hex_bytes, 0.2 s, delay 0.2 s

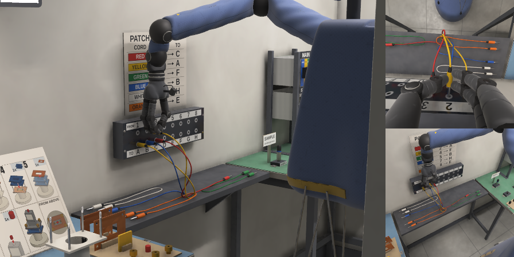R -131 405 2186, 0 100 0, -62 0 -79, 4, tips 0 -14 176, 15 13 178, -15 13 178. Base. Camera 1481, 0 18 98, 100 0 0

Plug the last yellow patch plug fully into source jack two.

7C48007FE800800800FFF800800800800800800800800800800800800
